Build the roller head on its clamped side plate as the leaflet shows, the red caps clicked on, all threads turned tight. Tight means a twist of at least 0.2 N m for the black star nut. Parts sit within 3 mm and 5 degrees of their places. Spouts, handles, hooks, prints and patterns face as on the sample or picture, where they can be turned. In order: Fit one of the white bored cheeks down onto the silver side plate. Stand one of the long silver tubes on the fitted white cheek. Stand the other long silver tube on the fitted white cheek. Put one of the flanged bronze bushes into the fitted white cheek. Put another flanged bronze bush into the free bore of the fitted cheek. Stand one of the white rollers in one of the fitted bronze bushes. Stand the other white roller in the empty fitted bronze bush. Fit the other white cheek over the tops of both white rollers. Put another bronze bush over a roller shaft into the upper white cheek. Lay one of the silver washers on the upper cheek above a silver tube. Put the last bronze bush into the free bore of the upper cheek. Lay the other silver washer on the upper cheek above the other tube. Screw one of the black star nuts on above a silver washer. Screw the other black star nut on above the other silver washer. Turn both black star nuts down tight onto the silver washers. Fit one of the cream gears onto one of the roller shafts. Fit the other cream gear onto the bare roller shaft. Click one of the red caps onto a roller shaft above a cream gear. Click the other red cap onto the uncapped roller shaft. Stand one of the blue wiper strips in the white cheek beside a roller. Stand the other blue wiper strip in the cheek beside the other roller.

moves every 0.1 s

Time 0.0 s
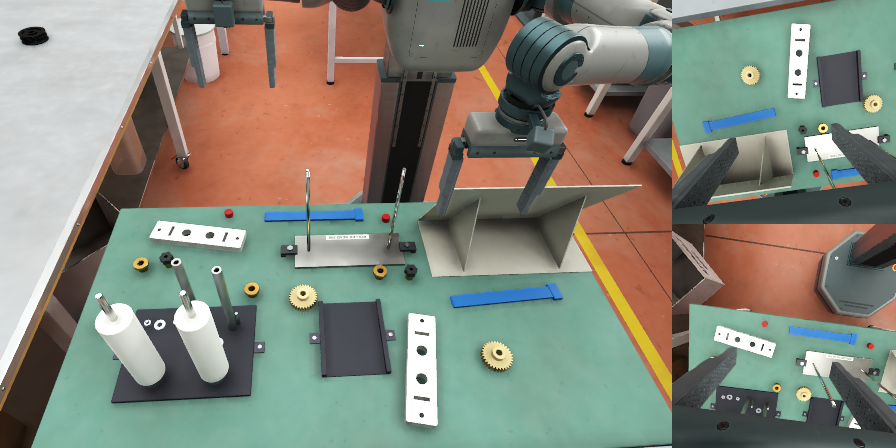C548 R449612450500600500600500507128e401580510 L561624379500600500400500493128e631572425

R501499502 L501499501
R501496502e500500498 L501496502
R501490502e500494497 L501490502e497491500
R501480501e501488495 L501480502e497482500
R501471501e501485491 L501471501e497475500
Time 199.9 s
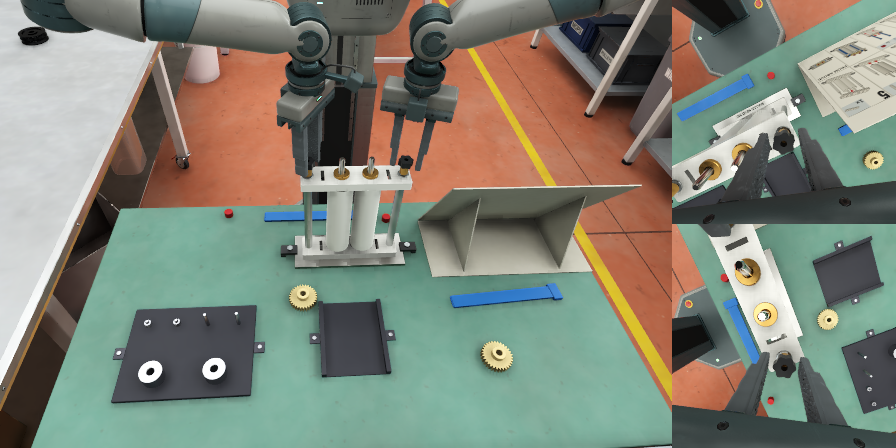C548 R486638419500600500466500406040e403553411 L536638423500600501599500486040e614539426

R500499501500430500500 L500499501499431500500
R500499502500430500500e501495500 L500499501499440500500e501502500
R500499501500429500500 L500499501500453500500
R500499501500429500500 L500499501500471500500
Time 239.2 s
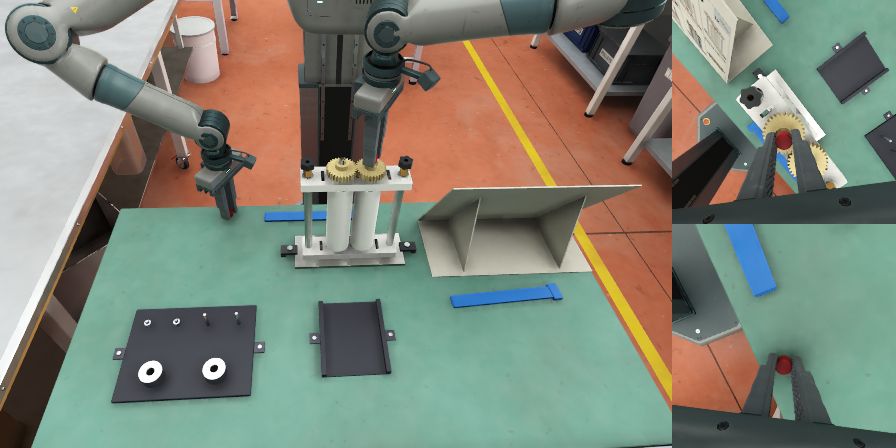C548 R431707448500600500457500410020e361592451 L518635422500600500458500409021e600548419

hold
R501499499
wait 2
L501510502e501503500
L501506502
L501502502
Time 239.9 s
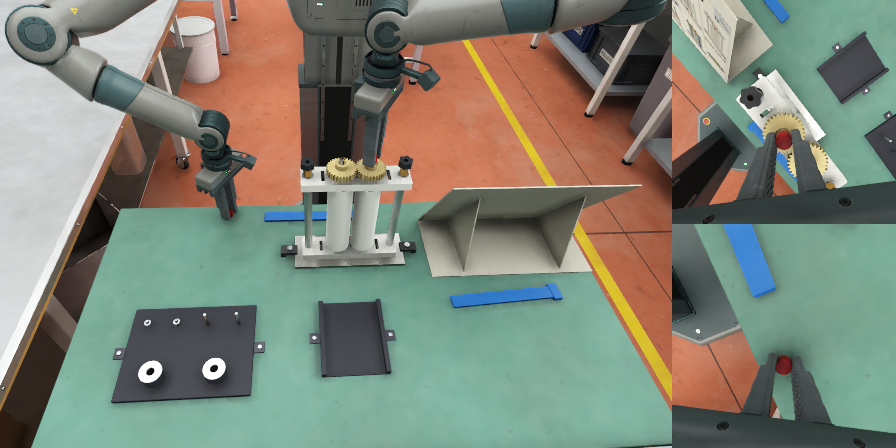C548 R431707448500600501457501410020e361592451 L518635422500600500458500409021e600547419

L501498502
hold
hold
hold
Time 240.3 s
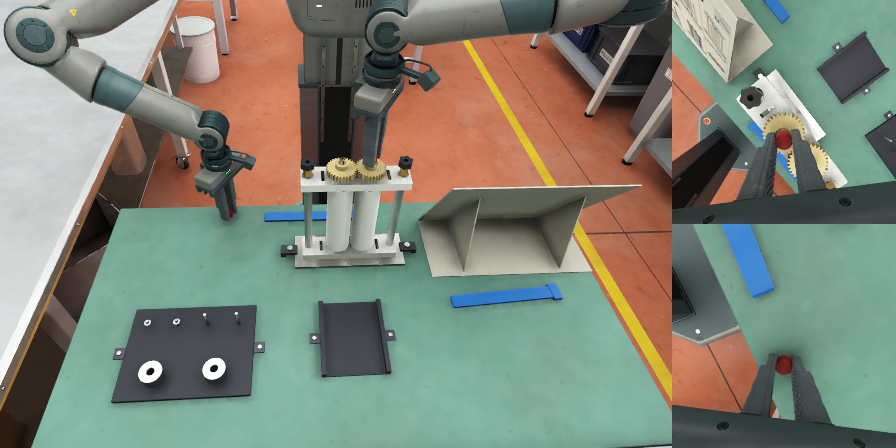C548 R431707448500600501457501410020e361592451 L518635422500600500458500409021e600547419

R500495501 L500498502499500500515
R500489501 L500497501
R501477500 L500493501
R502466501 L501487501
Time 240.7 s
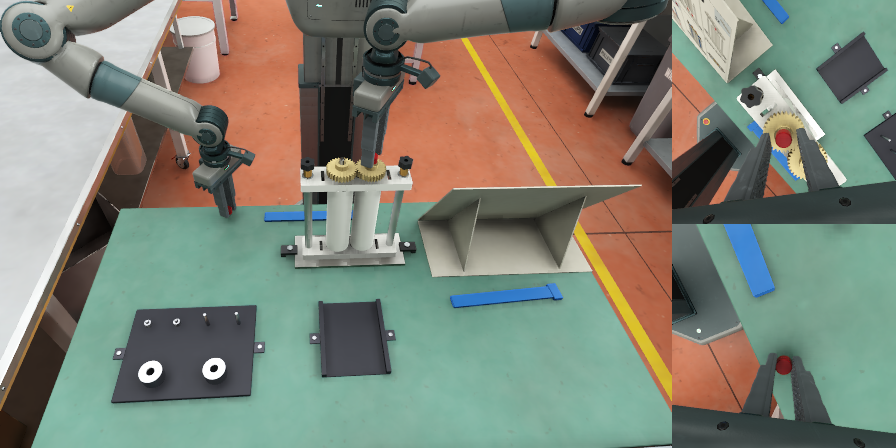C548 R431702448500600500457500410020e360591452 L517633422500600500457500409036e600546419

R504452499 L502477501500497500500
R507443498e493472498 L504469501500494500500
R514439495e500471489 L509467499500488500500
R523441491 L514472498500483500500
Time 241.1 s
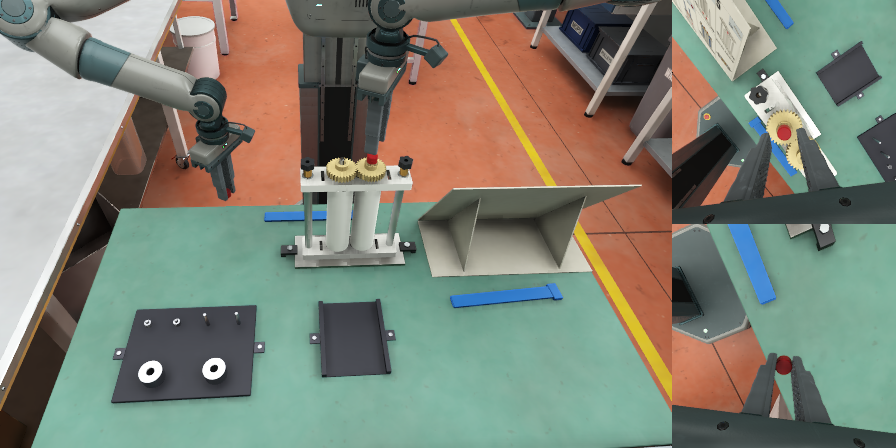C548 R433687447501600500457500410020e357583452 L518625422500600500463500407036e601541420

R534448485 L519480496500479499500
R544455481 L524489495500477499500
R549458479 L526496494500476499500
R551458481e544484451 L528501494500475499500
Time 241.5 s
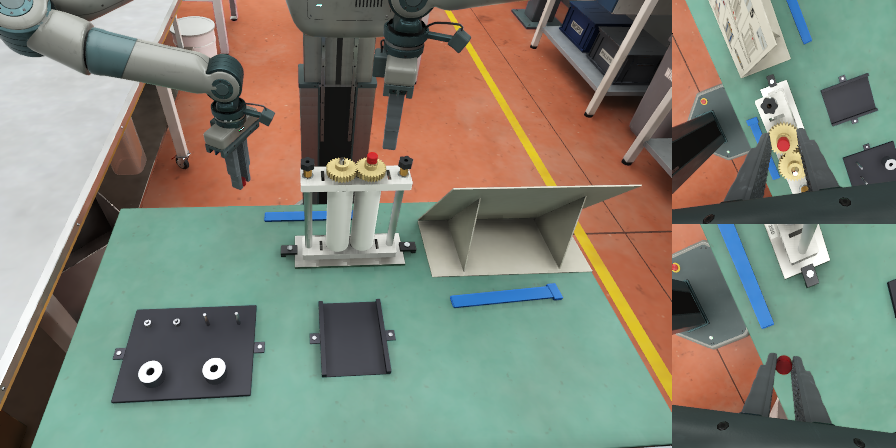C548 R447669440500600500457500410020e365578440 L526620419501600500490500400036e608537424

R551456484e546481453 L529504495500475498500e521498511
R551455489 L530506495500475498500
R552454493 L530508495500475498500
R553455497 L530509494500475499500
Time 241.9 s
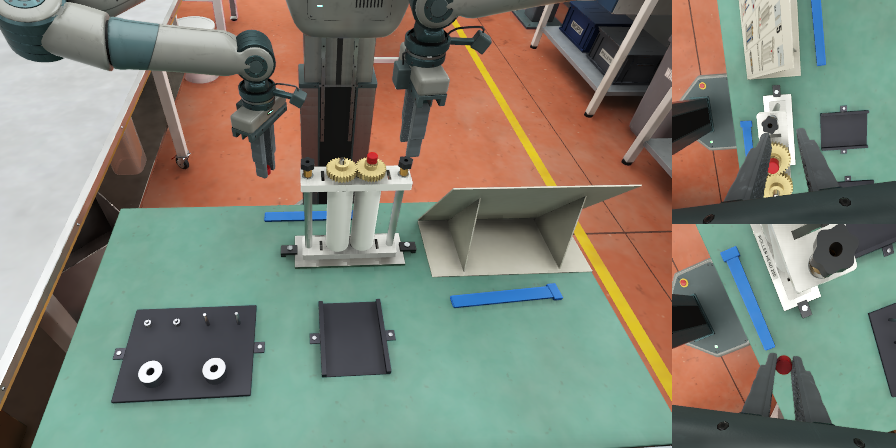C548 R463655435500600500457500410020e379572425 L535623417503600501519500402036e615537427

R554455500e557475463 L530509494500475499500
R554456501e559473467 L530509493500475499500
R553456499e556469471 L530509494500475498500
R553458495 L530509494501475498500
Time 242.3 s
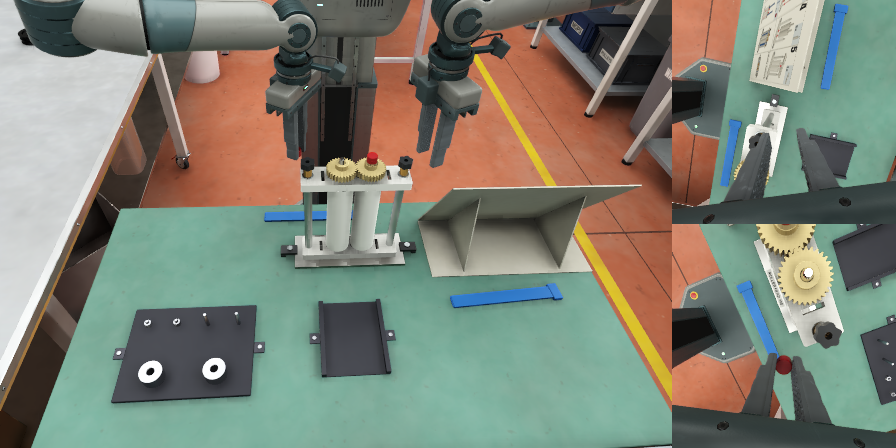C548 R481640434500600500457500410020e398563413 L545626414504600502546500411036e622539431

R549464487 L529510495501476499500
R544470480 L529509494501475499500e519506513
R535479477 L529510494500475499500
R527486477 L529510494501475499500
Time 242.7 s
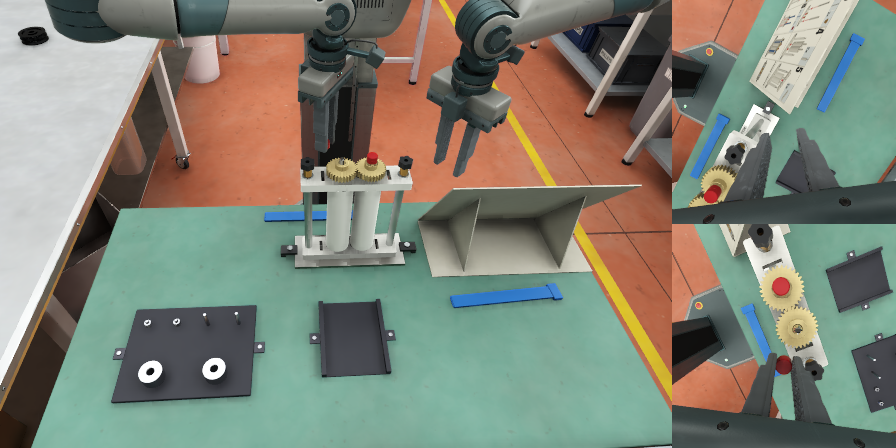C548 R495631427499600501457501410020e413555407 L555629411504600504569500428036e629541436

R518492482 L529511495501475499500
R512495487 L528511495501476499500
L529510494501476499500
R502499497 L529510494501476499530
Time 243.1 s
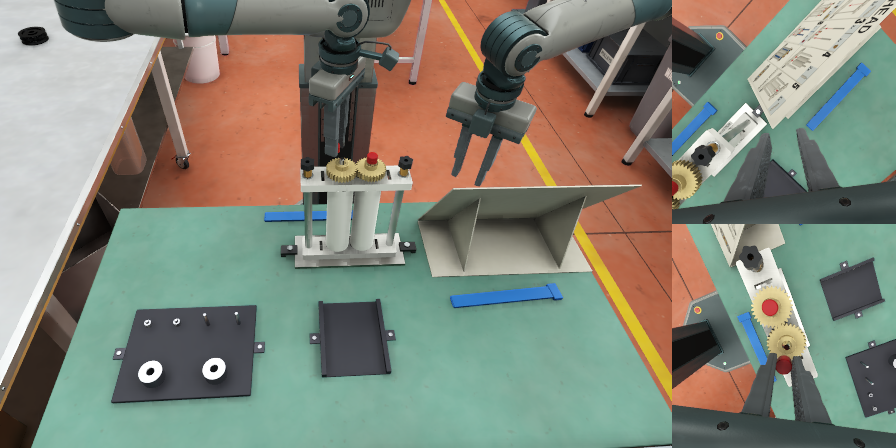C548 R499629422500600501457500410020e416554406 L565633409503600507586501450036e635544441

L529511494501475499500
L529512495501475499500e512505512
L529512495501475499500e513506513
L529511494501475499500
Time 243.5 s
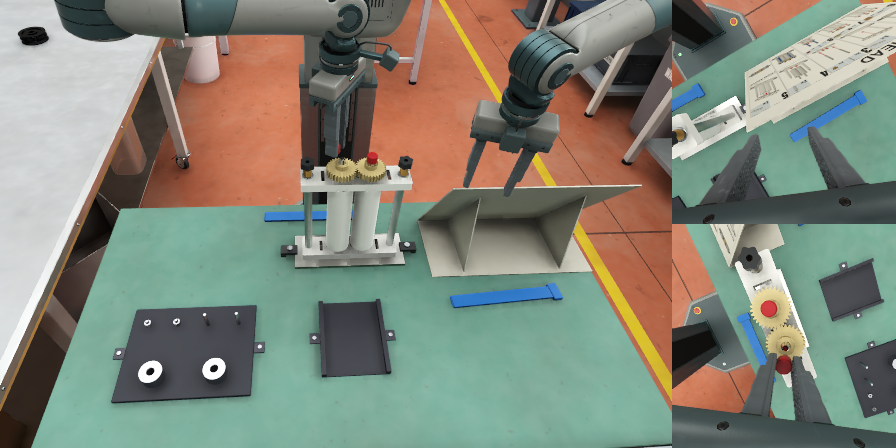C548 R499630422500600500457500410020e416554406 L574637406502600509597501476066e640546445

L528512494501475499500
L529513495501475499500
L528513495501475500500
L529513495501475500500
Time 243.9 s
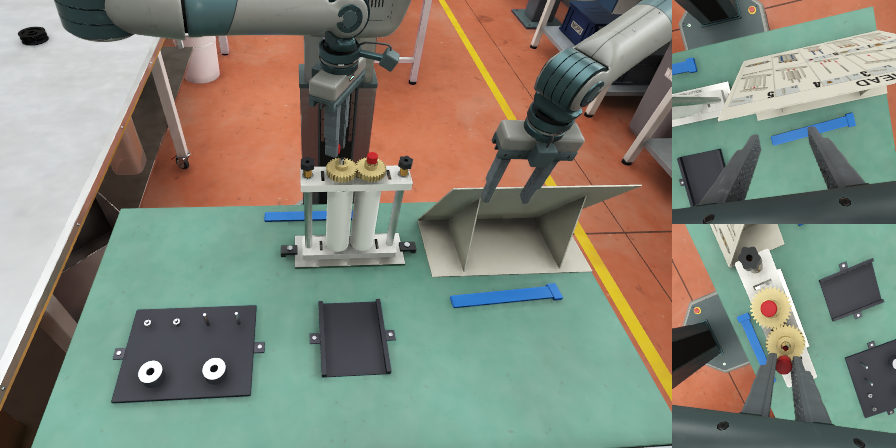C548 R499630422500600500457500410020e416554406 L584642404499599511600500505066e645549450

L528513495501475500500
L528513495501476500500
L527514495501476500500
L528515496501475500500e508506511
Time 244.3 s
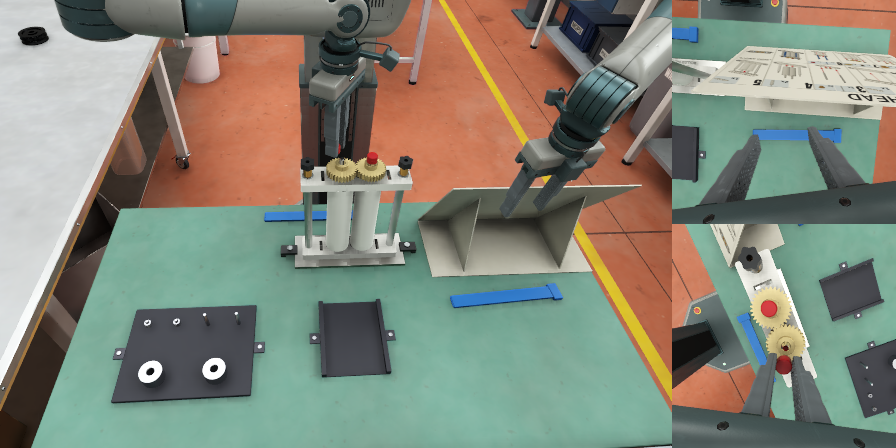C548 R499630422500600500457500410020e416554406 L593646402495599512595501532066e649553455

L528515496501475500500e508507511
L528515496501475500500e507506510
L527515496501475500500
L526516496501476500500
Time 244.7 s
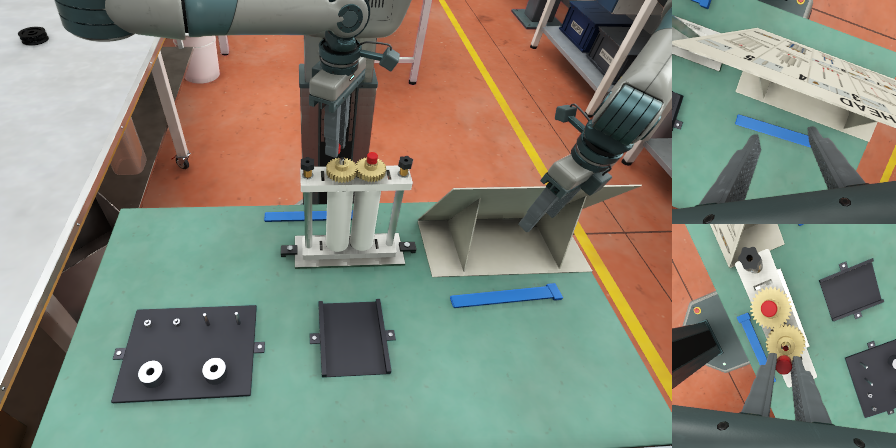C548 R499630422500600500457500410020e416554406 L603652400491599512582500558066e652555458

L526516496501476500500
L527516497501475501500
L527516497500475501500
L527516497500475501500
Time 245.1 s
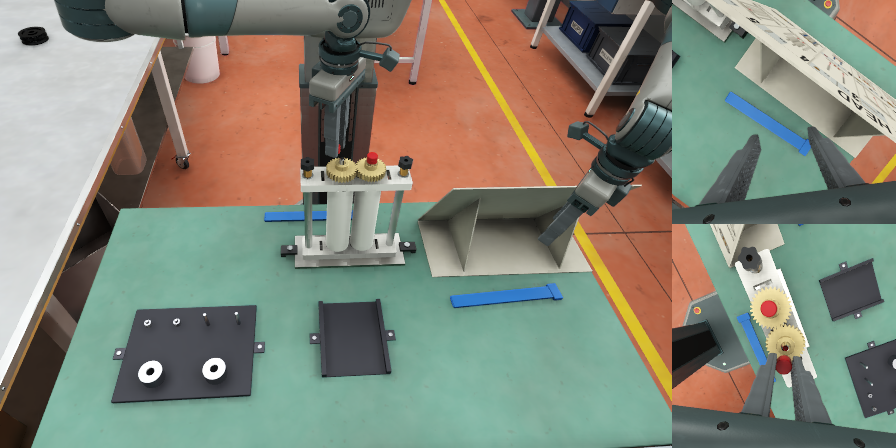C548 R499630422500600500457500410020e416554406 L612658398487599510562500578066e654558462

L526516498500475501500
L526516497500475501500
L526518498500475501500
L526519498500476501500
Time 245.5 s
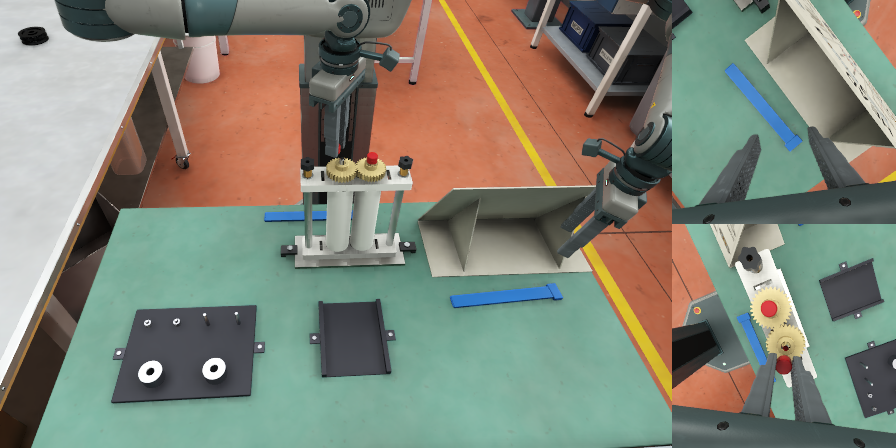C548 R499630422500600500457500410020e416554406 L621664397484598506537500593066e657561466

L525522498500476501500
L525525498500475501500
L523531498500475500500
L521537499500476500500e497518496
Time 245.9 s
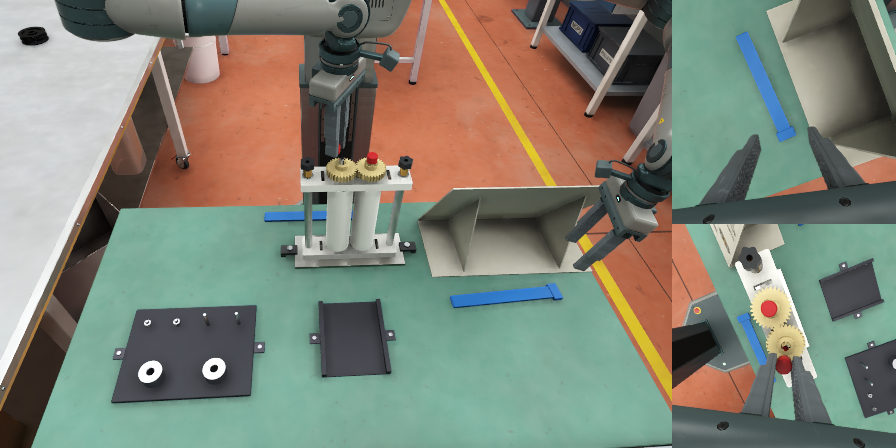C548 R499630422500600500457500410020e416554406 L629673395481598502510500599066e658566468

L516545499500479501500e494520493
L513550499500481501500
L508548500500486500500
L504542500500490500500
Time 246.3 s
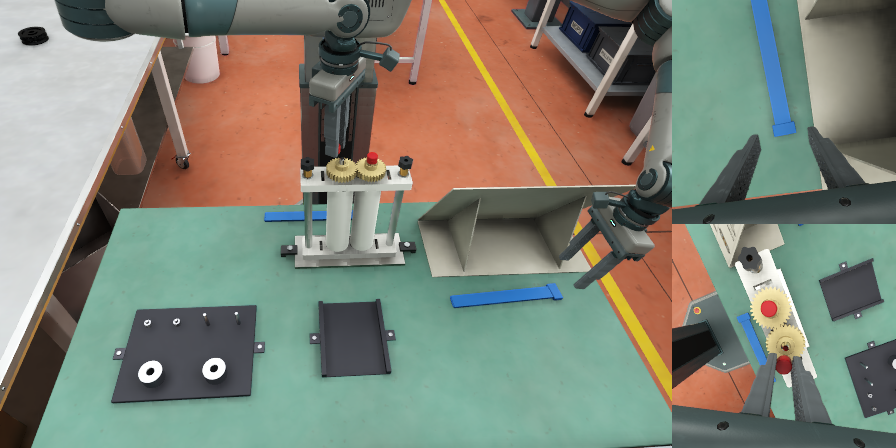C548 R499630422500600500457500410020e416554406 L633689395480598499490499599066e656573466

L501530500
L500520501499497500500
L499510501
hold
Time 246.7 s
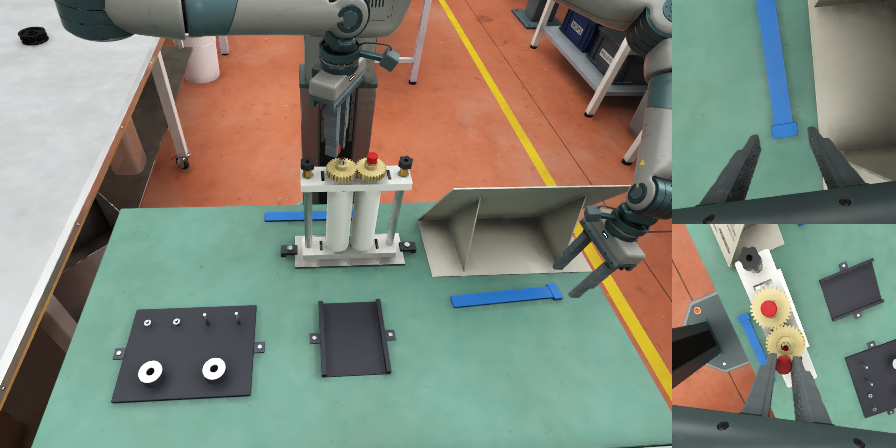C548 R499630422500600500457500410020e416554406 L633696395480598498486500599066e654578464

hold
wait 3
R498499502 L498498501
R497499503 L497497501
hold
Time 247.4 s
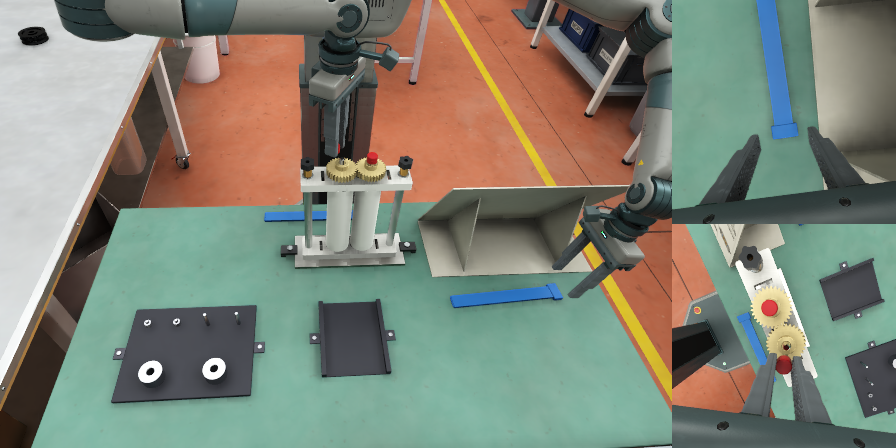C548 R499630423500600500457500410020e416554406 L633696395480598497486500599066e654578464

hold
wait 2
R501500500 L500502501
R504500498 L500506502
R508501497 L501514502
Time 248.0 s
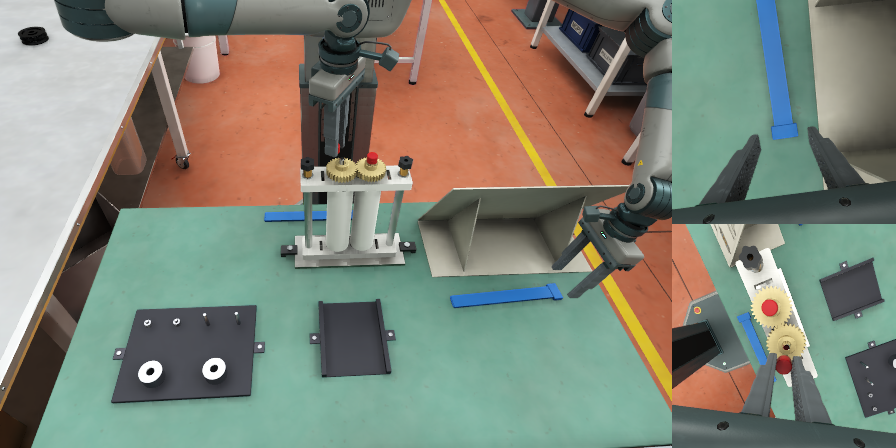C548 R499630422500600500457500410020e416554406 L633697395480598497486500599066e654578464

R511501495 L502520502500500499500
R510501496 L502522501
R508501496 L500521501
R503503499 L499515501
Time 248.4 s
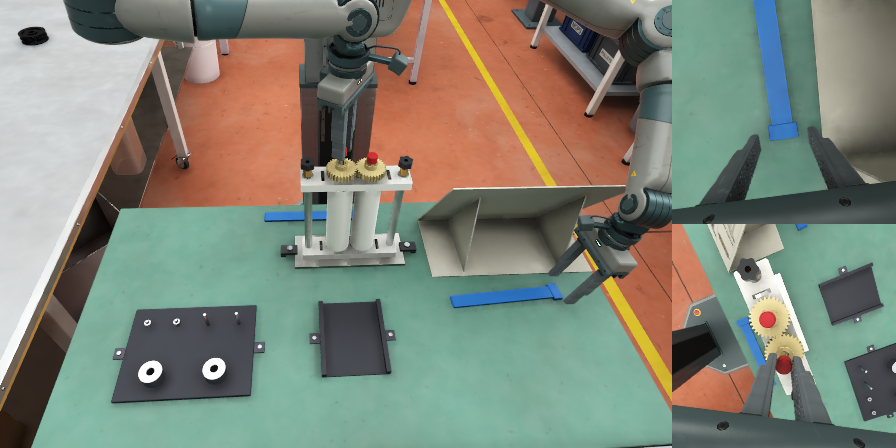C548 R503630420500600501457500410020e420555405 L634704395480598498486500599066e651583463

R501506500 L498510502
R499509501 L498504501
R499512501 L499501501500500500460
R499515501 L499500500500500500460
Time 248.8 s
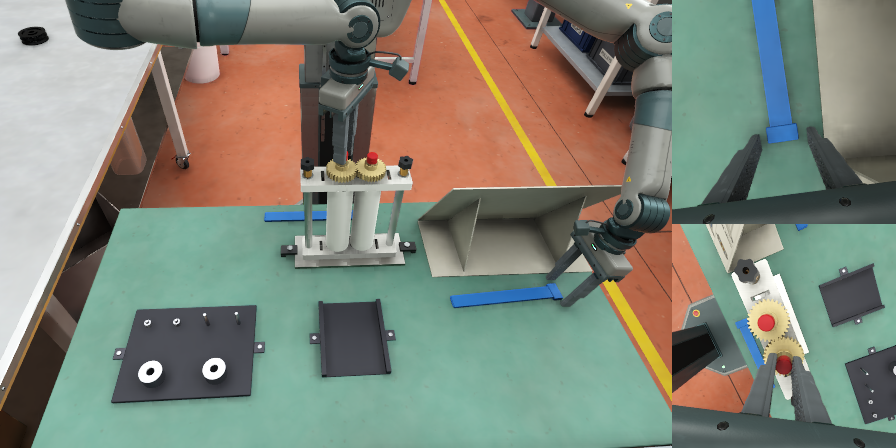C548 R503633420500600500457500410020e420557405 L634707395481598497486500599048e651585462

R499516501 L499499501500500500460
R499514501 L499499501500500500490
R498516501 L499499501500500500490
L499499500500500500490
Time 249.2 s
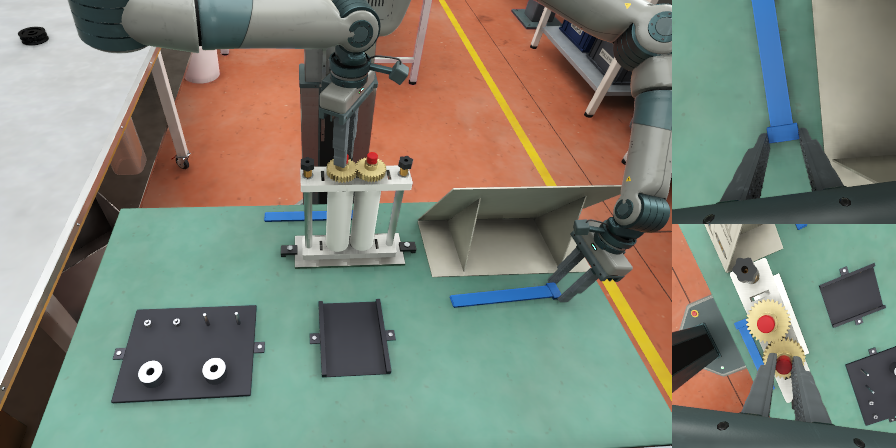C548 R503634420500600500457500410020e421558405 L634707395480598497486500599041e650585462

L499499499
hold
R498516501
hold
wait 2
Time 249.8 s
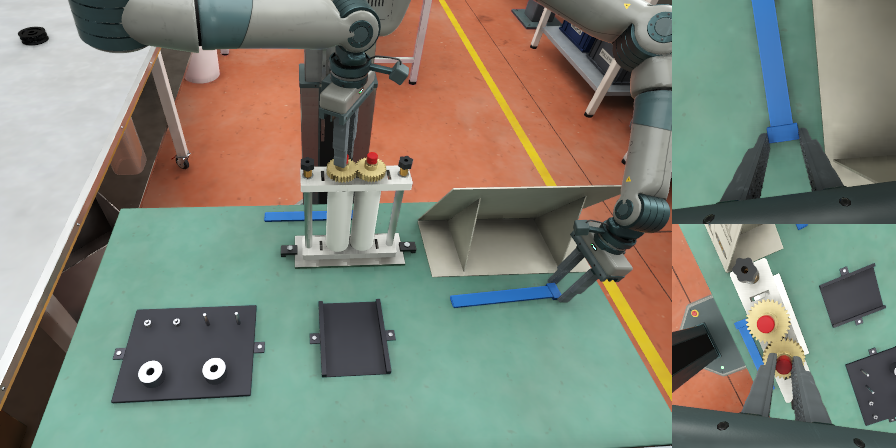C548 R503634420500600500457500410020e421558405 L634707395480598497486500599041e650585462

hold
hold
hold
L500500499
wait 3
R498511501
R498506501
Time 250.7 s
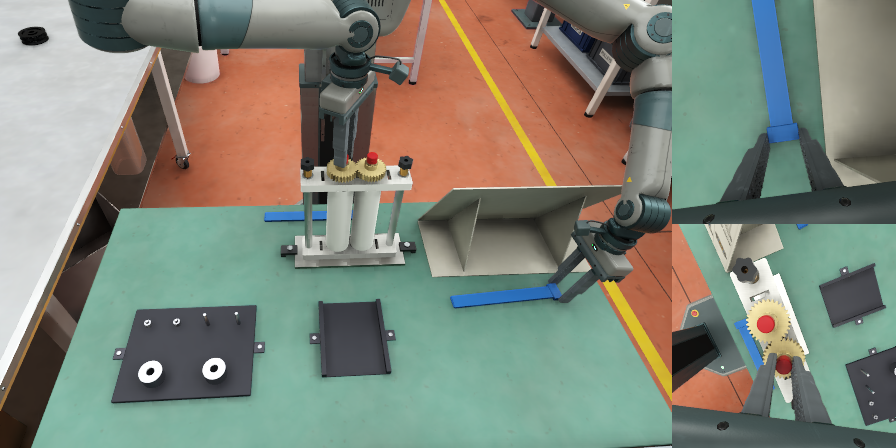C548 R503634420500600500457500410020e421558405 L634707395480598497486500599041e650585461

R498502501
R498499501
R499498501
hold
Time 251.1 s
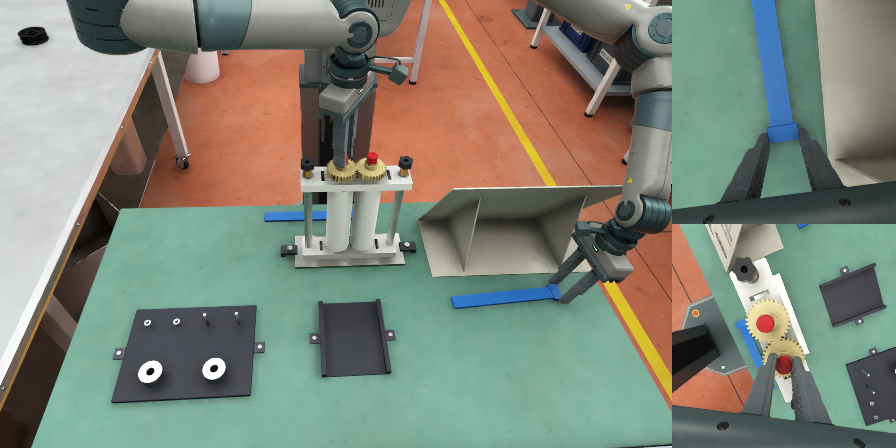C548 R503634420500600501457500410020e420558405 L634707394480598497486500599041e650585462

hold
hold
R499498501500500500515 L499494502
R499497501 L498488501
R498494501 L496477498500501499500
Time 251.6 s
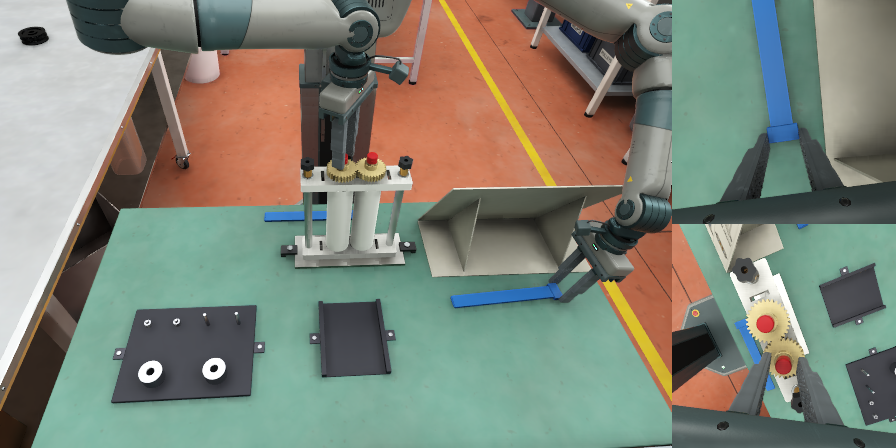C548 R503634420500600501457500410035e420558405 L634706395481598497486500599041e651584462

R498489502 L492468495500502499500
R498479502499501499500 L485456492500504498500
R497472502500502499500e499479502 L480447490501506497500
R495471502500506500500e495479502 L475439489501507497500e501465492
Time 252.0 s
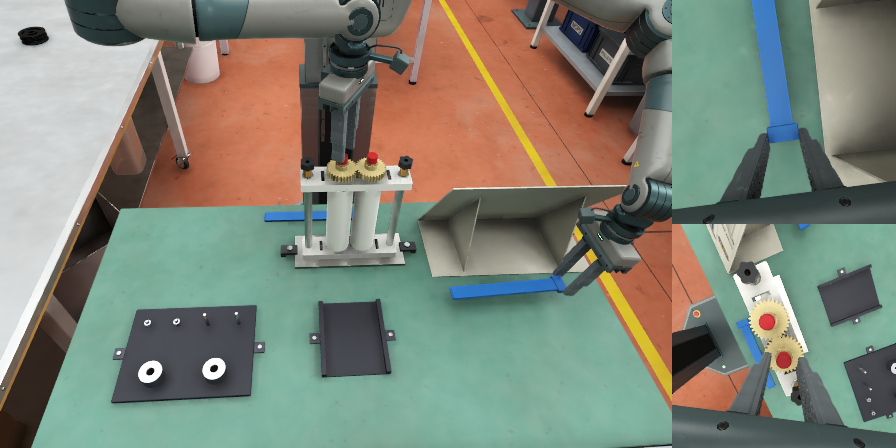C548 R503628420500600500456500410035e420554405 L630693392483598498490500599041e653576462

R491476502500510500500 L473435490501508497500e500464491
R486486503500514500500 L472433492500508497500e501464495
R482492504500518500500 L471433494500507497500e500467495
R480495505500521500500 L471432496500507497500e500468495
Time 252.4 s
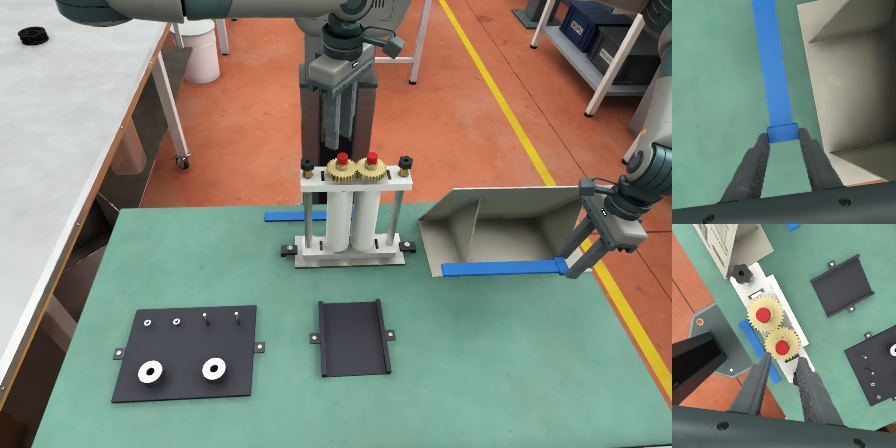C548 R500622421500600500445500417035e416549407 L622672389487599499499500600041e654564461

R479494506500522500500 L470432497501507497500e497467495
R478494505500523500500 L471433498501508496500
R477496505500523500500 L471433499500509496500
R477498505500523500500 L470434499500512494500
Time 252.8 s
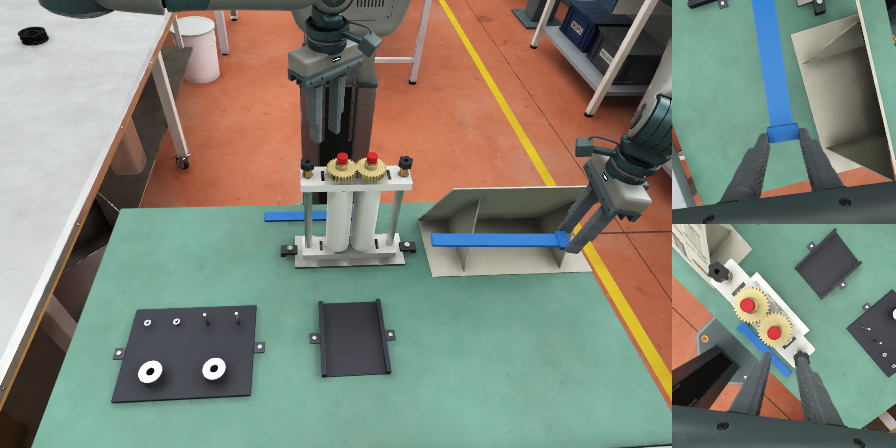C548 R493621422500600500425500434035e409548409 L613650388491600500507500600041e653553461

R477498505500523500500 L470435501500515493500
R479498505500521501500 L471440502499519491500e487467487
R481498505500519501500 L474446503498520490500e486469487
R484498505500516500500 L478455503498522490500e486471488
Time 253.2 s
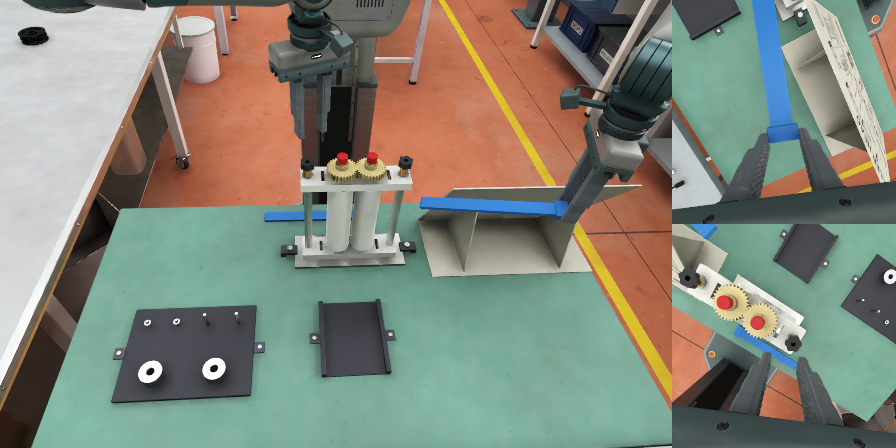C548 R486620424500600500411500454035e403547411 L603631389500600500526500596041e650542458

R487498504500513500500 L481461503497522490500
R490498503500510500500 L482466503496522490500
R493499502500506500500 L483470503495522491500
L484473503495522491500
